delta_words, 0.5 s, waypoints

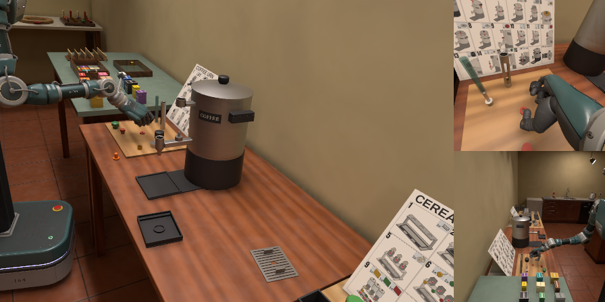R -294 591 1364, 8 88 48, 99 0 -17, 20, tips 16 23 106, 17 71 107, 7 44 75, -10 40 66, -22 39 60. Base. Camera 656, 5 45 89, 99 -12 0

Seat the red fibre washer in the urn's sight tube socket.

R left 3 down 32 near 4 tipaway 1 cw 2 open 1t500500500i500500500m500500500r500500500l501500501 B500500500
